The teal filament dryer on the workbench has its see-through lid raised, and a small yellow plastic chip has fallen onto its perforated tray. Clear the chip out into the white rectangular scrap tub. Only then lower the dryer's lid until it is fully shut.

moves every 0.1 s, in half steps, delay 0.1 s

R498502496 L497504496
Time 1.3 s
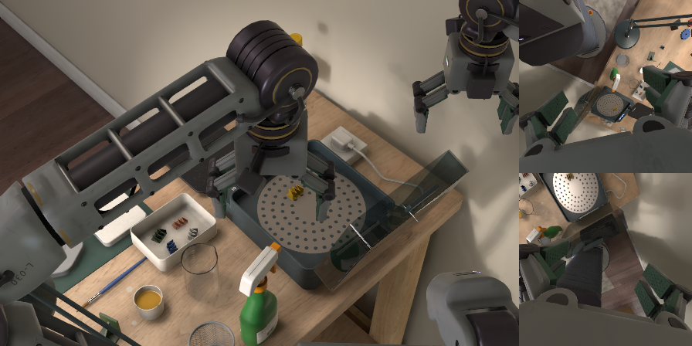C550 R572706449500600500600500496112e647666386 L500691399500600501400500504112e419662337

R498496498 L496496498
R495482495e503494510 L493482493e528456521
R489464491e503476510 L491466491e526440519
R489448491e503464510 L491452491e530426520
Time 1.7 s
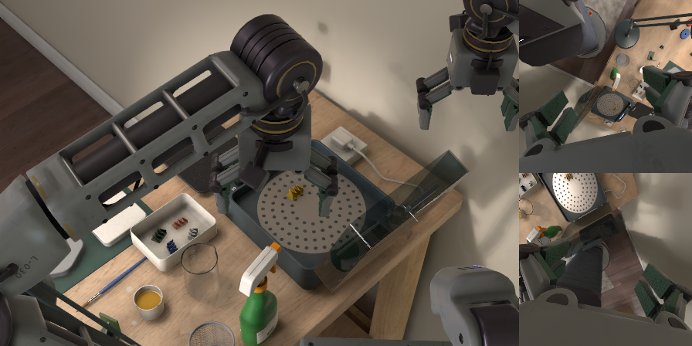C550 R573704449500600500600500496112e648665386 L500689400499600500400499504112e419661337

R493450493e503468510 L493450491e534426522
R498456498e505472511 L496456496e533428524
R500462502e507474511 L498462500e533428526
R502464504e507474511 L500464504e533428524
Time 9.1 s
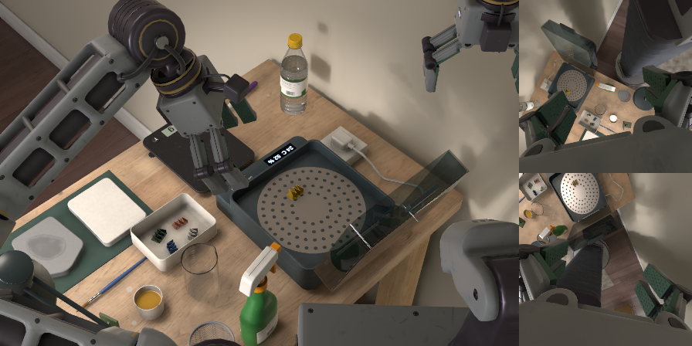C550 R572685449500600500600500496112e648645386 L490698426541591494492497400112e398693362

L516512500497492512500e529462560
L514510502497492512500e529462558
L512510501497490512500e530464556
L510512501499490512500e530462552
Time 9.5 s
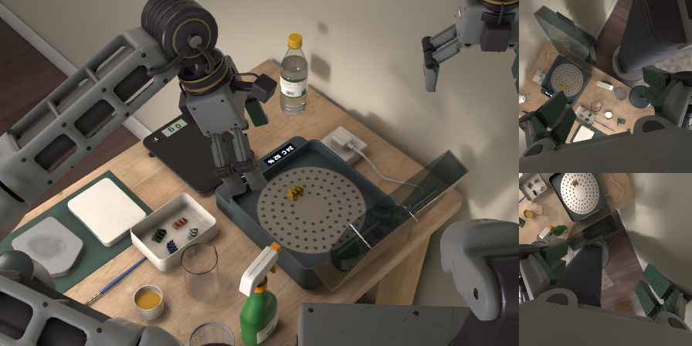C550 R572685449500600500600500496112e648645386 L494700427533594493499493400112e401688367

L508512499499492512500e531458548
L508510501499492512500e533456548
L504508500501490512500e533460546
L502508500501490512500e531460542
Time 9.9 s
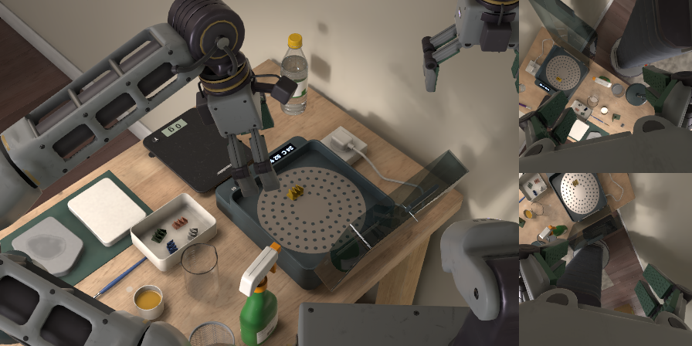C550 R572685449500600500600500496112e648645386 L497703428525597494506492401112e403683370

L502508500501490510500e533458540
L500508502501490510500e533458540
L498508500501490510500e534460538
L498506500501492510500e532460536
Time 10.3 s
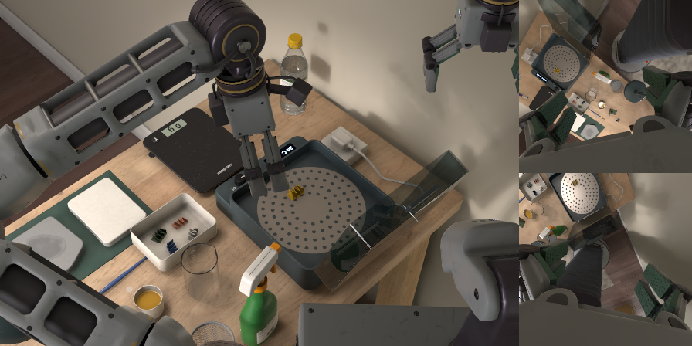C550 R572685449500600500600500496112e648645386 L498704429516599496515493401112e405678372

L496506500501492510500
L494504501501492508500e534462534
L494506501501492508500
L494504499501492506500e534462532
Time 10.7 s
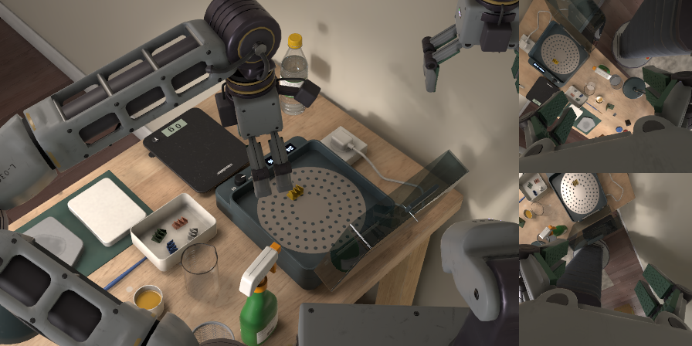C550 R572685449500600500600500496112e648645386 L498705430509600497521495402112e407674373

L494504499501494506500
L494502499503494506500
L494504497501494506500e533466530
L494504497502496504500
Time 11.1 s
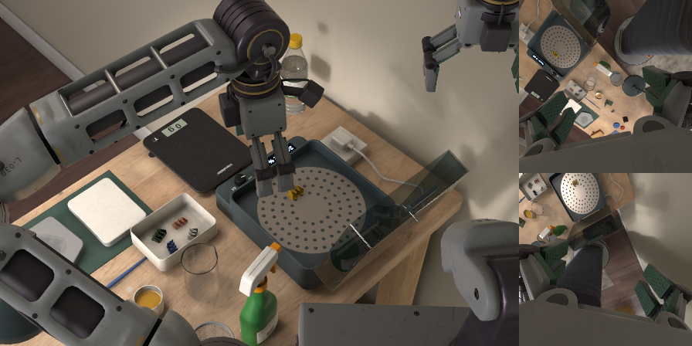C550 R572685449500600500600500496112e648645386 L498706430504600499527498404112e409671373

L494502499502496504500
L494502499
L494502497500498502500e531470530
L494502497500498502500
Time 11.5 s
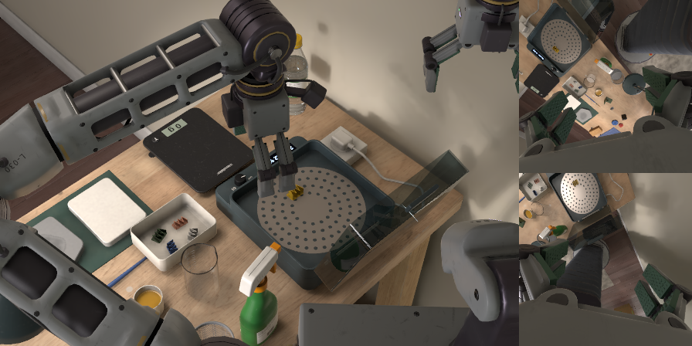C550 R572685449500600500600500496112e648645386 L497706431501600500530499405112e410669373

hold
L495502495
hold
hold
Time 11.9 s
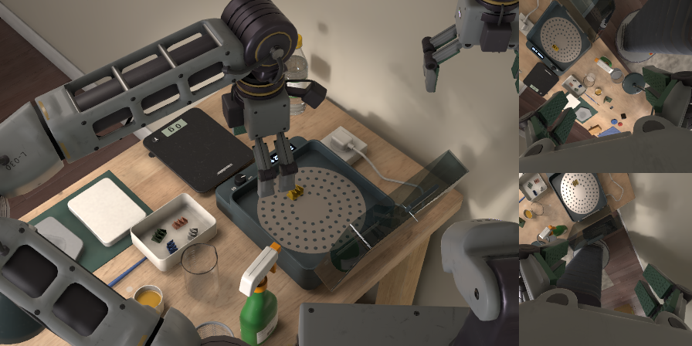C550 R572685449500600500600500496112e648645386 L497706431500600500531500405112e410667373

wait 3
L493502495
L491502493
hold
hold
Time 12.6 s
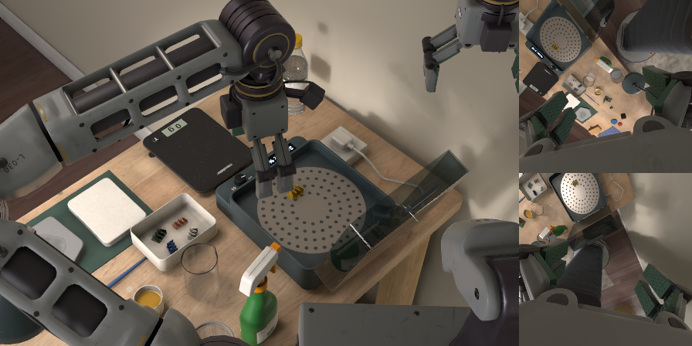C550 R572685449500600500600500496112e648645386 L497706430500600500530500405112e409668372

hold
L496504500500498500460
L499514508500498500460
L502530520500496502460
L503550539498492504460
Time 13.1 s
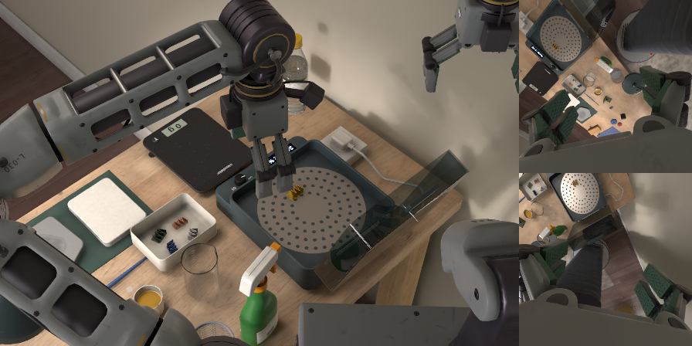C550 R572685449500600500600500496112e648645386 L497707431500600500531500405099e410668373

L508566553498490504476
L511576562498488504500e561484578
L511580564500488504500e567486578
L510582566500488504500e571494583
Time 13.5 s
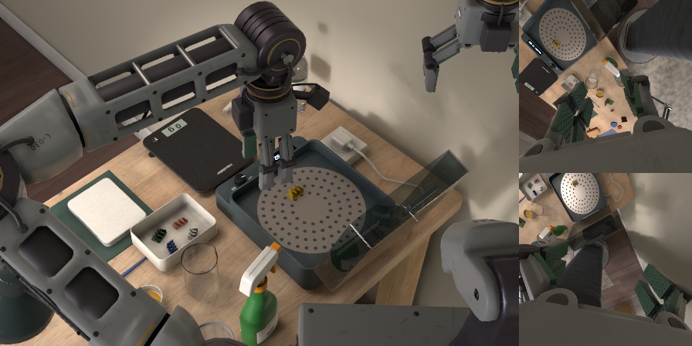C550 R572685449500600500600500496112e648645386 L499720442497600497538498407056e415667381

L511582564500488504500e574502585
L513582564500488504500
L512584566500488504500
L512582566500488504500
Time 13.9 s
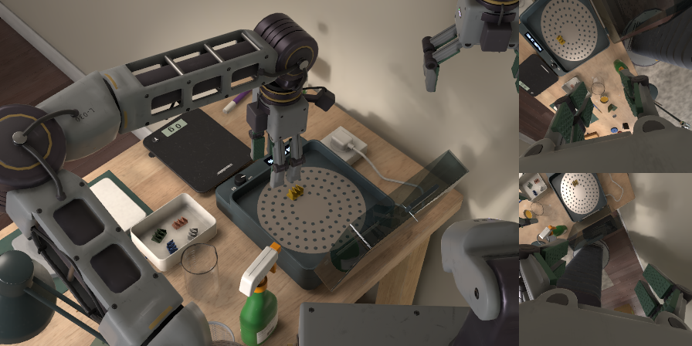C550 R572685449500600500600500496112e648645386 L503738457493600494546498411056e424669393

L512582566499486506500
L512582566499486506500
L512582566500488504500e598540576
L512582566500488504500e602546571
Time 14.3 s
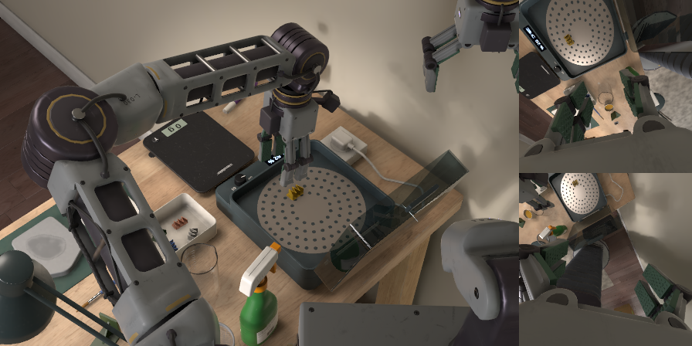C550 R572685449500600500600500496112e648645385 L506755472490599491554498416056e436674406

L510580566500488504500
L511580564500488504500
L511578562500488504500
L510572556500490504500
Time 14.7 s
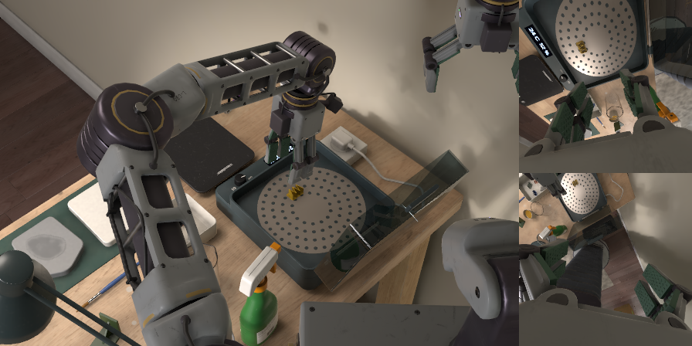C550 R572686449500600500600500496112e648645385 L509772487487598488562498421056e451684416

L508564547502490504500
L505554539502492504500
L503540529502494502500
L500524514502496500500
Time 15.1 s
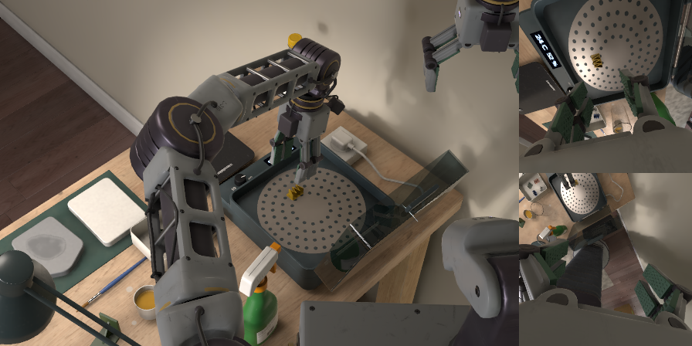C550 R572686449500600500600500496112e648645385 L512786499485598485567499426056e466696422

L498510504
L495502495
hold
hold
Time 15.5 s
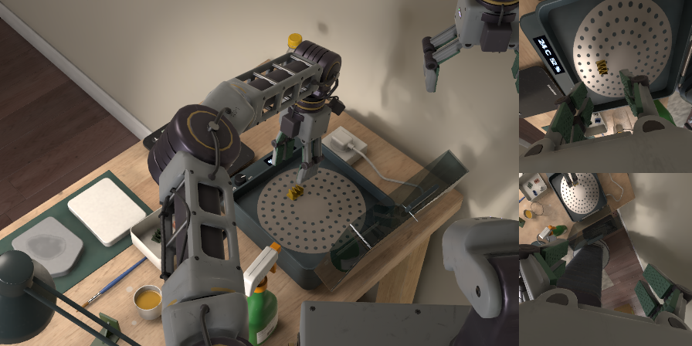C550 R572685449500600500600500496112e648645385 L513790501485598485569499427056e470700423

L493518495500502500486
L493538493500506500500
L491556489502510502500
L490564487502510502500
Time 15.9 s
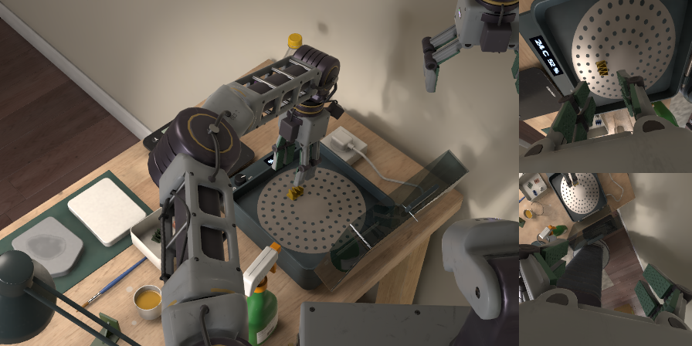C550 R572685449500600500600500496112e648645385 L513793501485598485567499426042e470702423

L489556489502506500500
L491546491
L493536493
L495530491
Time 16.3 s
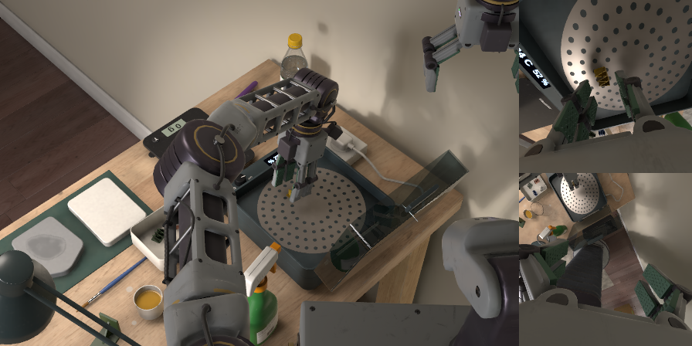C550 R572685449500600500600500496112e648645385 L512805500484598486564500423042e471708423

L495516493
hold
L495500495
L495502493500502500468
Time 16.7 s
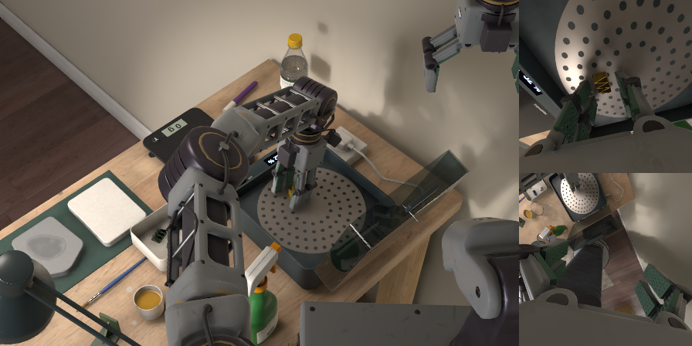C550 R572685449500600500600500496112e648645385 L512809500484598487564500423042e473711423

hold
hold
hold
hold
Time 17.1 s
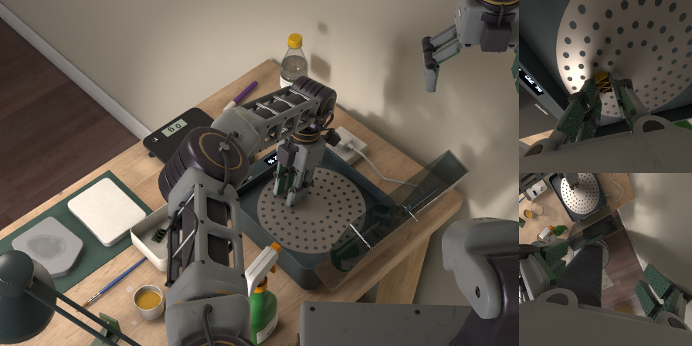C550 R572685449500600500600500496112e648645385 L511809500484598487563500423019e473711423

L497502490
L497500490
L497484490
L497466492
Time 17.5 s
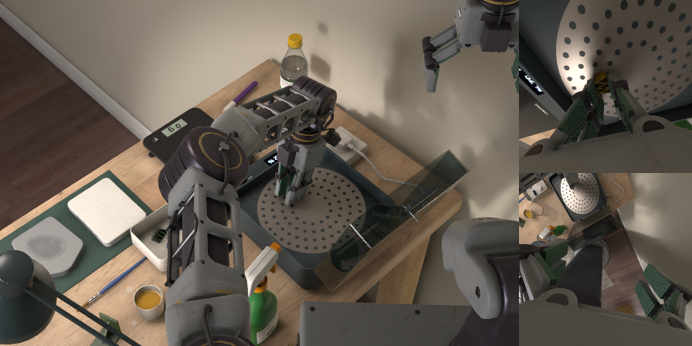C550 R572685449500600500600500496112e648645385 L511809500484598487563500423018e473711423

L497440494
L499430490
L497438492
L499458492e550500506
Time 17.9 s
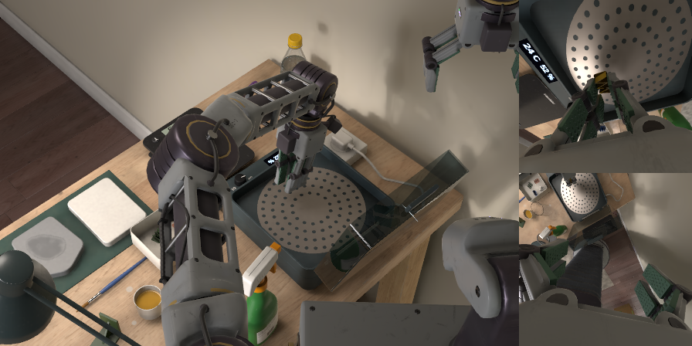C550 R572685449500600500600500496112e648645385 L511798500484598487564500423018e468703423

L497478496
L494492497
hold
hold
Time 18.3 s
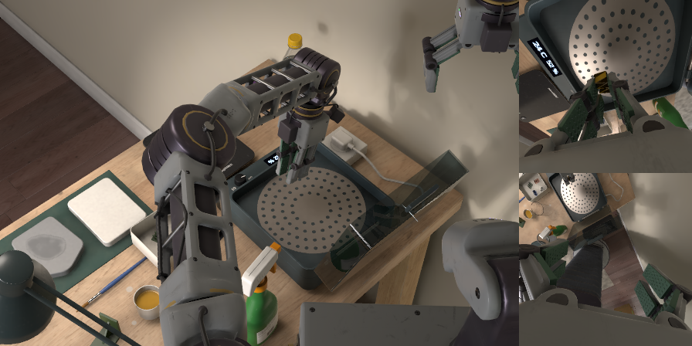C550 R572685449500600500600500496112e648645385 L512792500484598487563500422018e468699423

hold
hold
L497500496
hold
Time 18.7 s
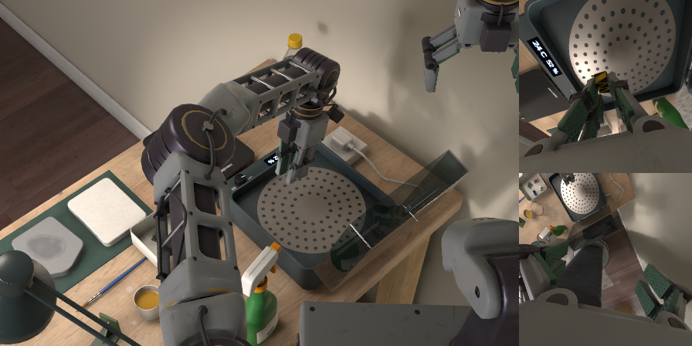C550 R572685449500600500600500496112e648645385 L512792500484598486563500422018e468699423

L497500496
hold
hold
L477500493500498502500
L455502489498496504500
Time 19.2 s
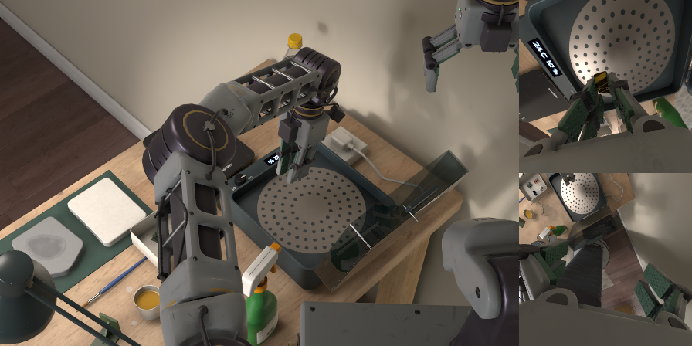C550 R572685449500600500600500496112e648645385 L512792500484598486563500422018e468699423

L425504485493494505500
L405506483491492507500
L391506481491490509500
L388508479491490511500
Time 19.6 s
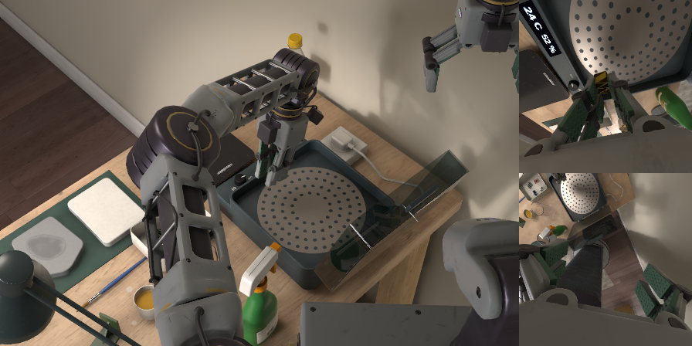C550 R572685449500600500600500496112e648645385 L499792498481597482566499425018e461699422

L384506478491490511500
Re505514513 L386506478491490511500e504540502
L394504479491490511500
L398506480491492511500
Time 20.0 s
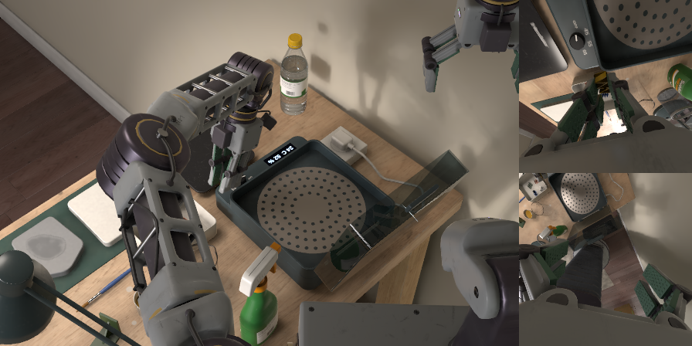C550 R572685449500600500600500496112e648645385 L476793495476594474572499431018e452701419

L421504485495494507500
L447504488497496506500
L473502491498498504500
L489500493
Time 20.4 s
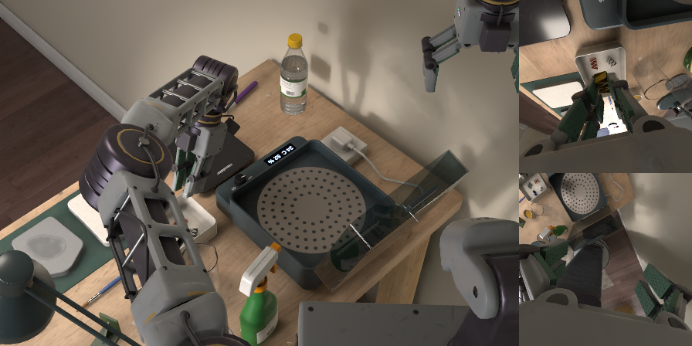C550 R572685449500600500600500496112e648645385 L459794493473591468576500435018e447703417

hold
hold
L491512489
L486524482
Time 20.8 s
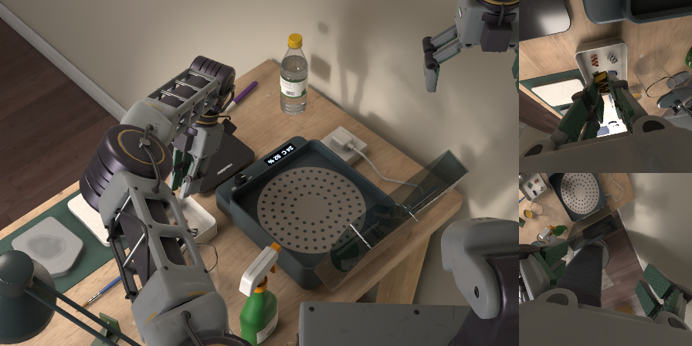C550 R572685449500600500600500496112e648645385 L458794492472590467576500435018e447703417

L481540474
L477550471e520546504
L477552471e521552507
L479546475
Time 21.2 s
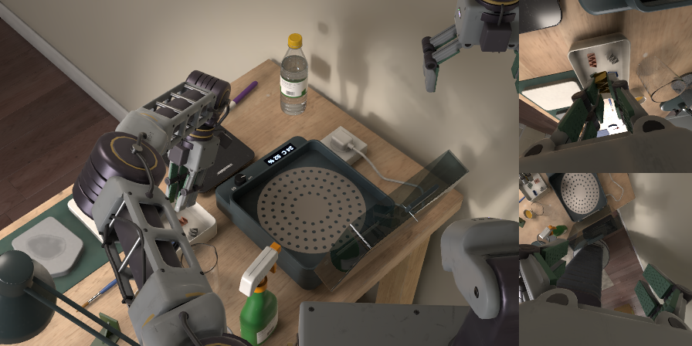C550 R572685449500600500600500496112e648645385 L455802489472590467576500435018e443706415

L484544478502500500500
L484542480
L486536482
L488528486500500500512
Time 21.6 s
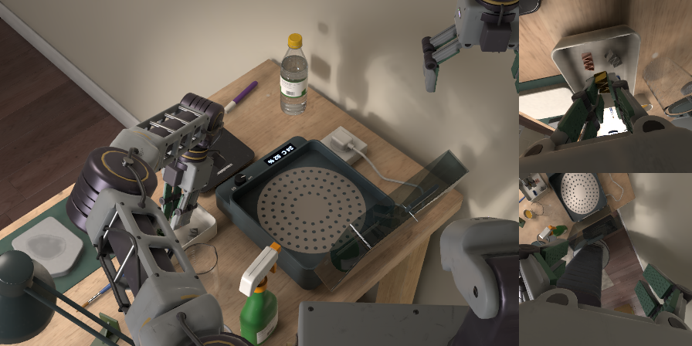C550 R572685449500600500600500496112e648645385 L452812485472590468576500435018e441711414

L491516489
L495506493
hold
hold
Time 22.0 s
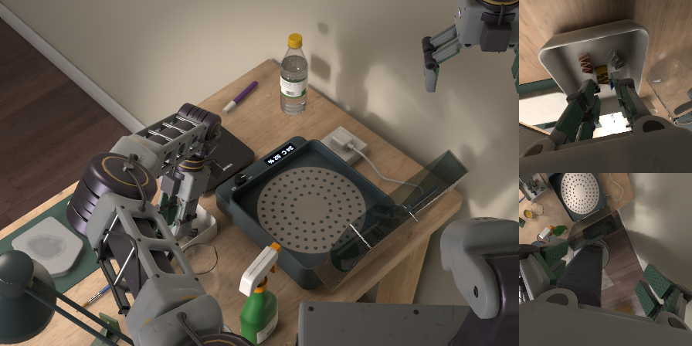C550 R572685449500600500600500496112e648645385 L451816483472590468576500435030e441713413

hold
R511506495 L504482502504496500500
R529514495 L509462509506492501500
R555522494 L518434518510484499500
R573530495e560536487 L528418521512478499540
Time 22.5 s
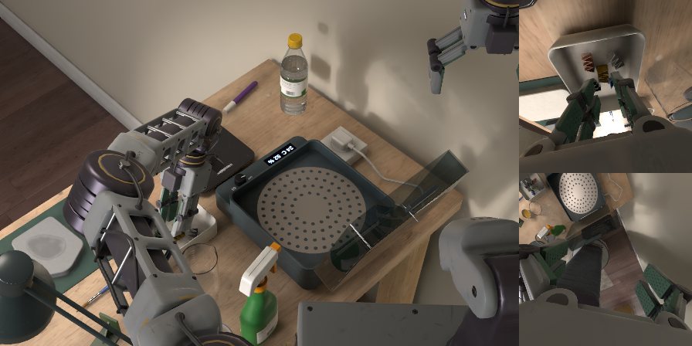C550 R575687449500600500600500496112e651646384 L452812485473591469578501437030e440711413

R587536494e565540481 L543406511514476500540
R590536493e565546480 L557412493514474500540
R590538493e563550479 L565418478514474502540
R588538492e557548477 L568424468514474502526
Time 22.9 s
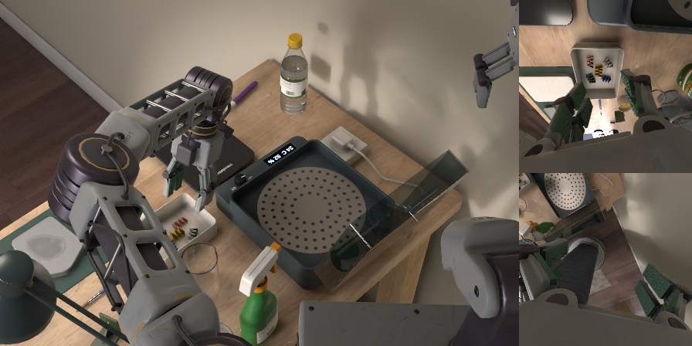C550 R594694448500600501600500496112e665652378 L462793487479594475587507452070e436700411

R583536494 L573428464514474500500
R577532495 L573430462514474500500
R559524497 L573428462512474499500e527464511
R535516496 L573430462512476499500e534462516
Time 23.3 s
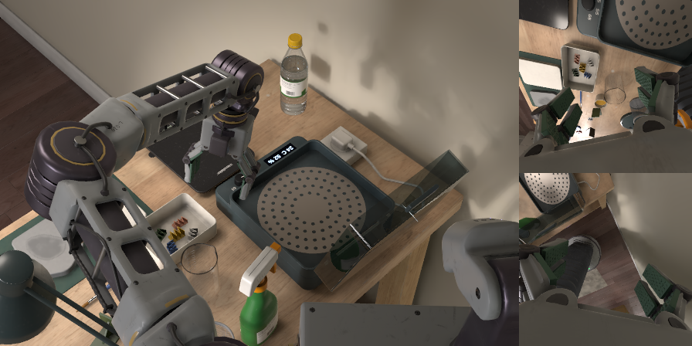C550 R613702447500600500600500496112e677661370 L478777480482597483595512471096e431690407

R514508498 L573430462512476499500
L575428463514474500500
L575428463514474500500
L575428463514476500500
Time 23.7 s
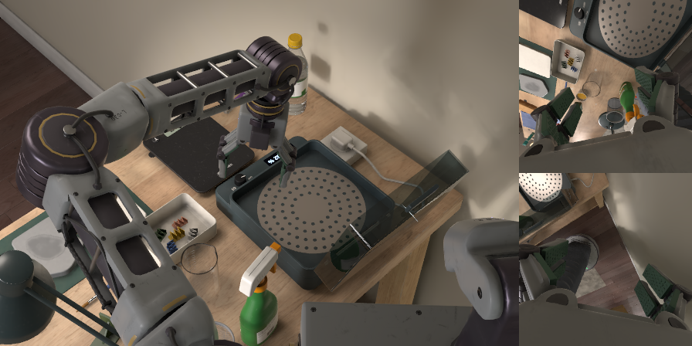C550 R619704447500600500600500496112e680664368 L495761473485598491599514490096e430681404

L573428462512476499500
L577426461512474499500e565456526
L575428463514474500500
R497500496 L575428463514476500500
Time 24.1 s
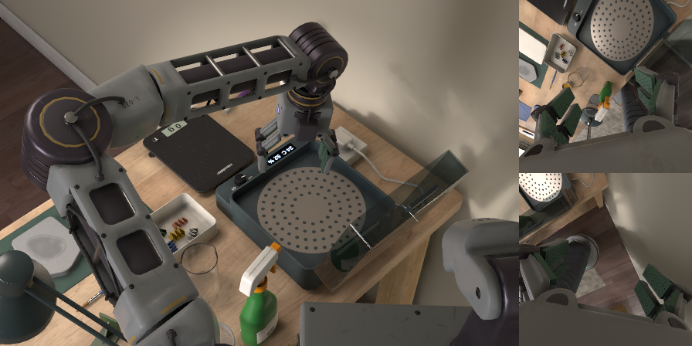C550 R618704447500600500600500496112e680664368 L512745465486599499598514511096e435672404

L573430462514476500500
L575430463514474500500
L577434461514474500500
L581442459516474500500
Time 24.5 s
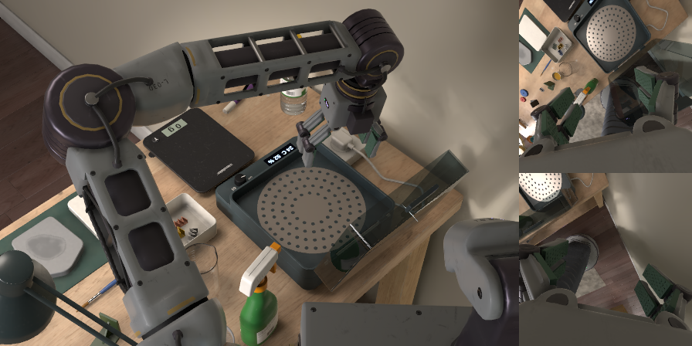C550 R618704447500600500600500496112e680664368 L529730458486599508595511530096e443662404

L588466456516470500500e612460519
L592494457518468500500
L588522456518470500500
L575542461516474498500
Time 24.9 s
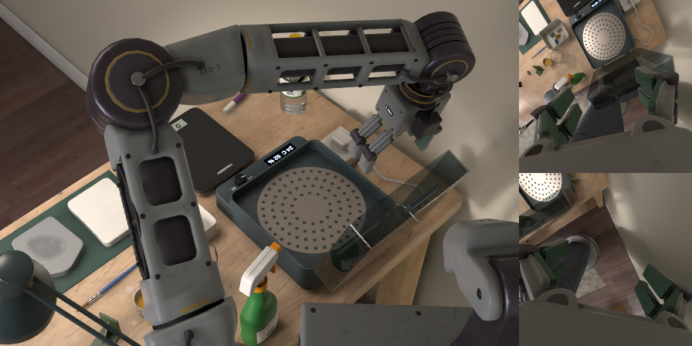C550 R618704447500600500600500496112e680664368 L549722449482597517585506552096e459652404

L552546472510480497500
L530536481506488499500
L511518491504494498500
hold
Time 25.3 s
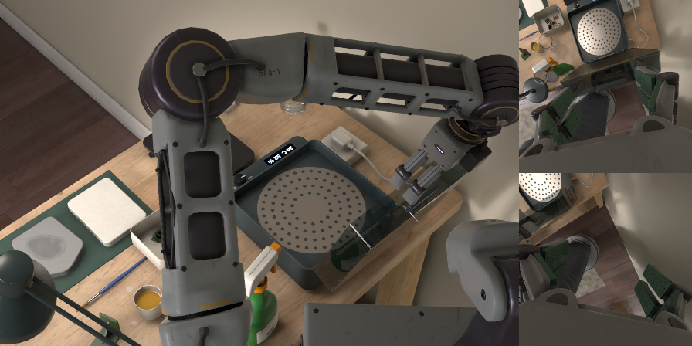C550 R619704447500600500600500496112e679664369 L562730443480595523577501564096e473651406

hold
hold
L496502498
hold
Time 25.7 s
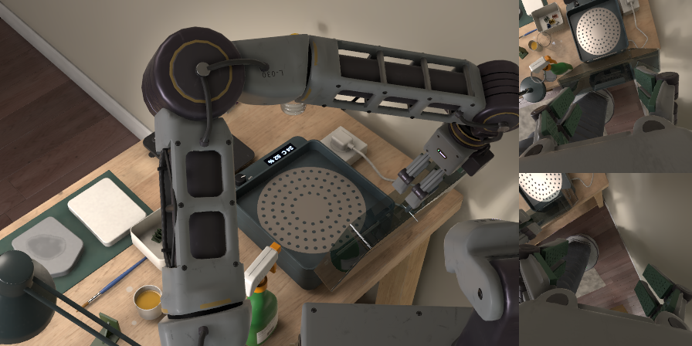C550 R618704447500600500600500496112e679664369 L562730443480595524576500565096e473651406

R494500497
R493500495 L494502497
hold
L496502498
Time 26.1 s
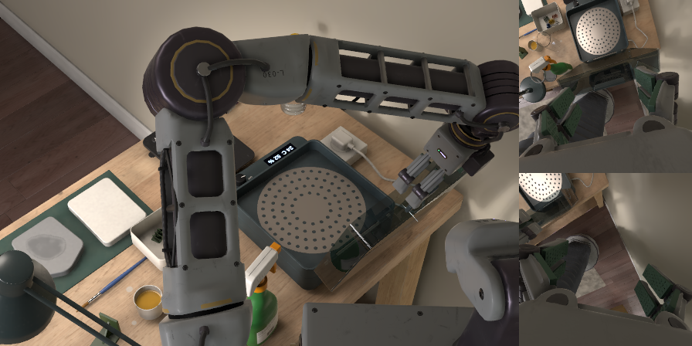C550 R618704447500600500600500496112e679664369 L562731443480595524576500565096e473651406

hold
hold
L494516501
L491534507
